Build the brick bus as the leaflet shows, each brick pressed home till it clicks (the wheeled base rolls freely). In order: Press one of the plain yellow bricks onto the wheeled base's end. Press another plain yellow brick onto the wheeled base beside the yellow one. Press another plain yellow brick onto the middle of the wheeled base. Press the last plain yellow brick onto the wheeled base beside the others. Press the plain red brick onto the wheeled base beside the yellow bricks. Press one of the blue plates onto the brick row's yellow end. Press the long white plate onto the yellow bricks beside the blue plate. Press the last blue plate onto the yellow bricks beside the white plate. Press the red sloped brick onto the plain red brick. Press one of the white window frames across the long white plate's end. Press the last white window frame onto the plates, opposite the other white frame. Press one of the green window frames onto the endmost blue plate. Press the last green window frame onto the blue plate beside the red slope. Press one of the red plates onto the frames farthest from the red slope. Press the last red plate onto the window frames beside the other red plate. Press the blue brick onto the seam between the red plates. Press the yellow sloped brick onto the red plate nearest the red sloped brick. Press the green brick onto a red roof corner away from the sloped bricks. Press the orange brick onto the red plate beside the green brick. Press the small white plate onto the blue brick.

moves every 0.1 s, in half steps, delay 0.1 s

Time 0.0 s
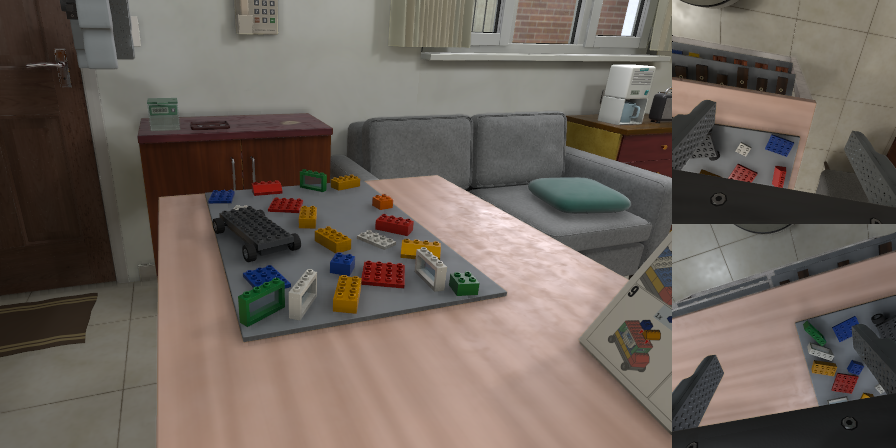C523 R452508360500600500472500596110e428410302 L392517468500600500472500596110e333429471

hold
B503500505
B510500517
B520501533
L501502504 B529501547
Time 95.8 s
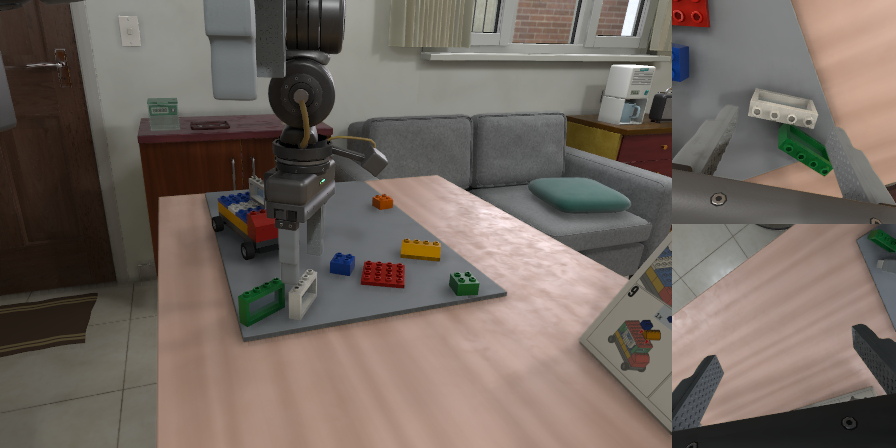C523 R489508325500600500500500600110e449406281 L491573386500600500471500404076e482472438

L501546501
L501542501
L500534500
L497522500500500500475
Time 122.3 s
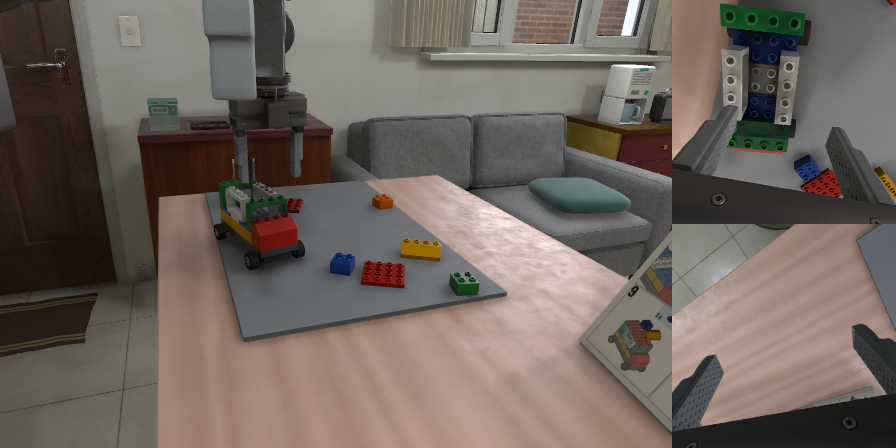C523 R489508325500600500500500600110e449406280 L474556439500600500591500541076e441467489

L500520620500540500500
L501542619501540499500e432532536
L501564616501538499500e445532526
L502578602503534500500e467536517
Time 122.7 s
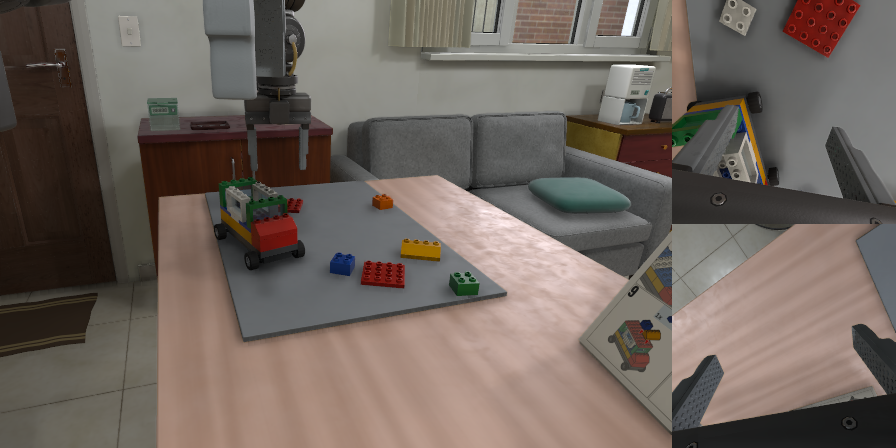C523 R489508325500600500500500600110e449407280 L474564467500600499599500511076e426474497

L501582584503528500500e483542511
L501566557501518499500
L500546535501510499500
L501522516501506499500
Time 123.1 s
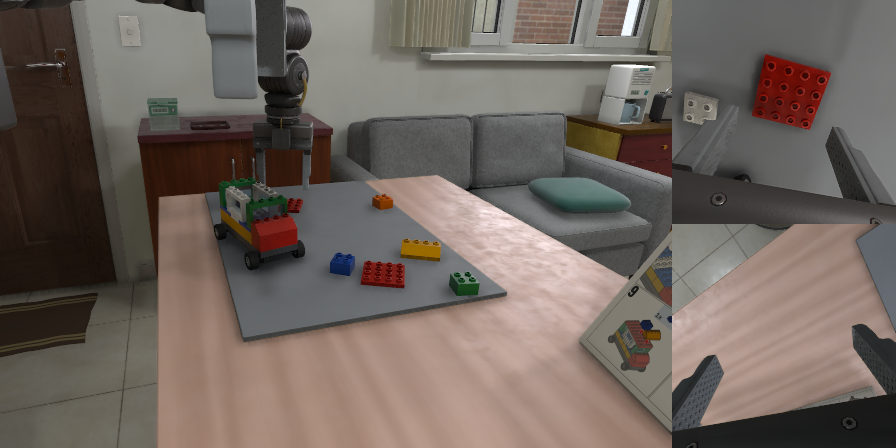C523 R489508325500600500500500600110e449406281 L474577479499600499600501497076e424480498

hold
hold
hold
hold
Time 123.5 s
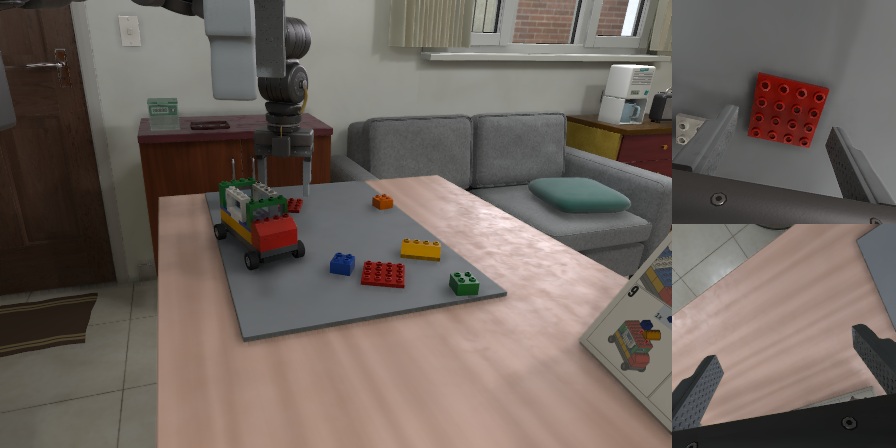C523 R489508325500600500500500600110e449406281 L474579480500600500600500495076e424480498

L501518501
L503534503e509522497
L500536503e507526499
L500526500500500500475
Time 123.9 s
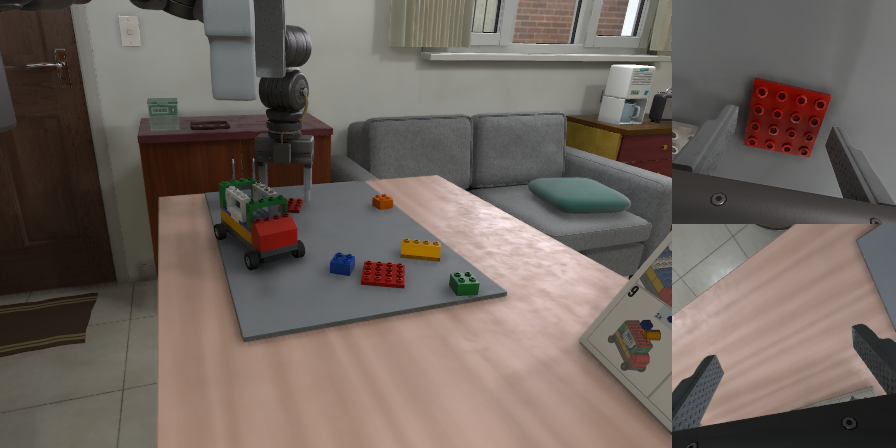C523 R489508325500600500500500600110e448407280 L474584481499600500600501495076e425484498

L500512500
hold
hold
L499498499
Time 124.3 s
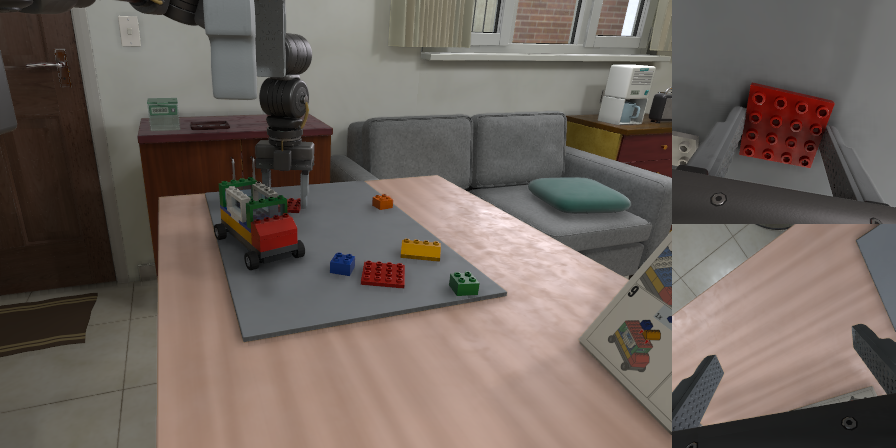C523 R489508325500600500500500600110e448407280 L474585481500600500600500495063e425484498

L499488499
L499474496500504500500
L495450483500512500500
L490426466500522500500
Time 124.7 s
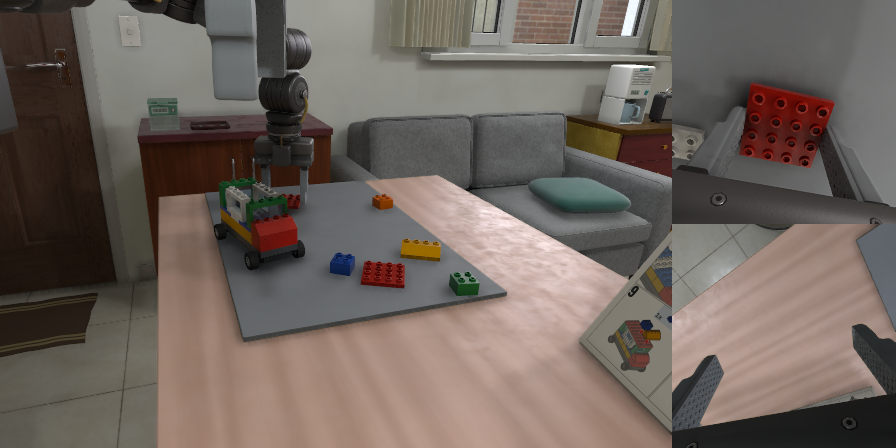C523 R489508325500600500500500600110e448407280 L474580479500600500600500491063e424483498

L481404441500538500500
L473394418500552500500
L466402395500568500500e516452491
L460422384500576503500e540436479
